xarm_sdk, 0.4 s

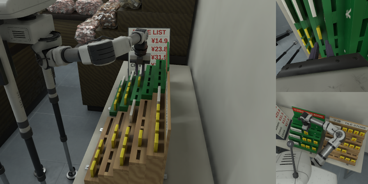R 663 185 215, 1 0 -100, 100 0 1, 22. Base. Camera 761 -900 783, -8 84 -54, 99 11 3
arm.set_servo_cartesian([663.5, 185.0, 215.5, 179.5, -0.1, 90.1])
arm.set_gripper_position(169)
base.move(0.0, 0.0, 0.0)

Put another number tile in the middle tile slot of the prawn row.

arm.set_servo_cartesian([682.3, 87.7, 242.2, 179.6, -0.1, 90.1])
